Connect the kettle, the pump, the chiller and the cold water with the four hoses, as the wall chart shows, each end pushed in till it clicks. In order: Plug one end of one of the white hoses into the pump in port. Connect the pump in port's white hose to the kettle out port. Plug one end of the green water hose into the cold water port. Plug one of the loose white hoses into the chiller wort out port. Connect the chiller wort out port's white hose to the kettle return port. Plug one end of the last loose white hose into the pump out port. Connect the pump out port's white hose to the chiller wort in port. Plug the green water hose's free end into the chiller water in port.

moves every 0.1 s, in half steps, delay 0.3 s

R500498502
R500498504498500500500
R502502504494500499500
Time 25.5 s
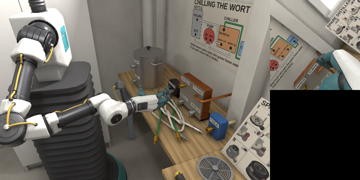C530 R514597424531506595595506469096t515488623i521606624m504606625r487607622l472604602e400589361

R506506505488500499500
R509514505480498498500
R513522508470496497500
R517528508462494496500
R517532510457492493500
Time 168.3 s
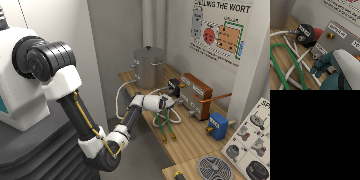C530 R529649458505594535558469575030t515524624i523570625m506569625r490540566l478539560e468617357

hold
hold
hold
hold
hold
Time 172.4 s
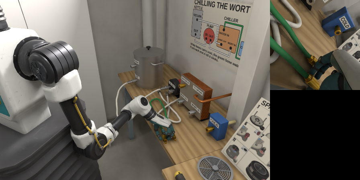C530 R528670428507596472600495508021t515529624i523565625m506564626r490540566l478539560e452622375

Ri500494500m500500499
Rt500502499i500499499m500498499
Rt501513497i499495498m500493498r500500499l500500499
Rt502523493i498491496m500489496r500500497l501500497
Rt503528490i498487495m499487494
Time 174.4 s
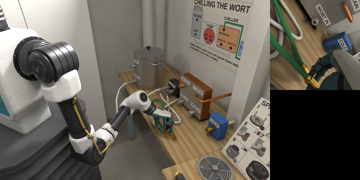C530 R529659430518594473590495543014t515531624i524560625m506560625r490542557l478541552e453622367

R500492503499474499500
R500490503499472499500
R500490503499472499500
R503490500499472499500
R503490497499472499500
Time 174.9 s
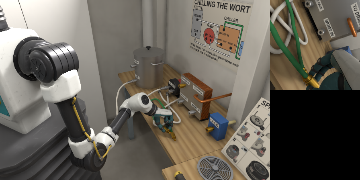C530 R530657431526593476576495564014t516531624i524560625m506560625r490542556l478542551e455622360

R505488494499472499500
R507488493499472499500
R511488491499472499500
R513488485500472500500
R516484482501472499500
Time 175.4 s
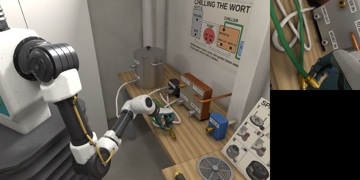C530 R532655430534593483555495583014t516531624i524560625m506560625r490542556l478542551e461619351

R516484479501472499500
R517484478500472500500
R519482477500472500500
R522482476500474500500
R522484476499474501500t501521493i498490497m500489495r500501500
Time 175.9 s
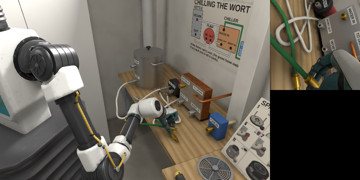C530 R536652426538592491535495594014t516531624i524560625m506560625r490542556l478542551e476608335

R525488479500472503500t500518494i498491497m500490495
R527490482500472503500t500520494
R531496487500472503500
R534500493500472503500t501523492i498490496m499489495
R538504497500474503500t502525491i498488496m499488495
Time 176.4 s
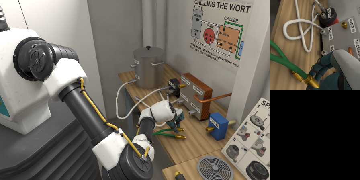C530 R543649419538593502507495600014t515531624i523560625m507559625r490543556l478542551e497583323

R540508501499478504500t502526490m499487494
R540514507499478504500
R539516511499478504500
R540520515499478507500
R546522518499478507500
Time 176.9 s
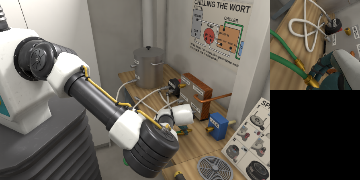C530 R552651418534593509487496599014t515531624i523560625m506559625r490543556l478542551e505575327

R548522522500480506500
R546520523499486504500
R538516518499492501500
R519506509
hold
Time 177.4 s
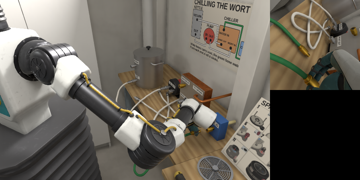C530 R566658423527595514468495595014t515531624i523560626m506560625r490543556l478542551e505589344

Rt500518494i499492497m499490496
R499496499
hold
hold
hold
